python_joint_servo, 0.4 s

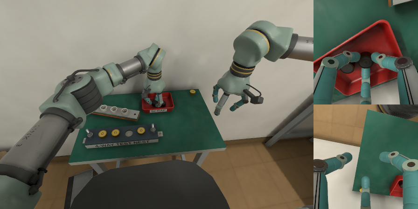R joints 114 60 -107 118 -112 106 132, 419 -307 126, 0 0 -100, 35 94 0, 59, tips 0 -37 147, 33 19 147, -32 18 146. L joints 84 -5 -83 53 -137 113 108, 577 -69 26, 0 0 -100, 6 100 0, 24, tips 0 20 146, 18 -10 146, -17 -10 146. Torso joints 246. Base. Camera 106 -14 503, 68 -10 -72, -14 -99 0
right.servo_j([1.992, 1.047, -1.870, 2.055, -1.947, 1.857, 2.308])
right.gripper.move(0.059)
right.move_thumb(0.000, -0.037, 0.147)
right.move_index(0.033, 0.019, 0.147)
right.move_middle(-0.032, 0.018, 0.146)
left.servo_j([1.467, -0.093, -1.449, 0.931, -2.383, 1.967, 1.881])
left.gripper.move(0.024)
left.move_thumb(0.000, 0.020, 0.146)
left.move_index(0.018, -0.010, 0.146)
left.move_middle(-0.017, -0.010, 0.146)
torso.move(0.246)
base.move(0.000, 0.000, 0.000)

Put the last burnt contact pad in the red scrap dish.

right.servo_j([1.991, 1.042, -1.873, 2.046, -1.946, 1.850, 2.264])
right.gripper.move(0.040)
right.move_thumb(0.000, -0.027, 0.147)
right.move_index(0.025, 0.014, 0.147)
right.move_middle(-0.024, 0.014, 0.147)
left.servo_j([1.478, -0.097, -1.446, 0.926, -2.384, 1.980, 1.908])
left.gripper.move(0.031)
left.move_thumb(0.000, 0.024, 0.146)
left.move_index(0.021, -0.012, 0.146)
left.move_middle(-0.020, -0.011, 0.146)
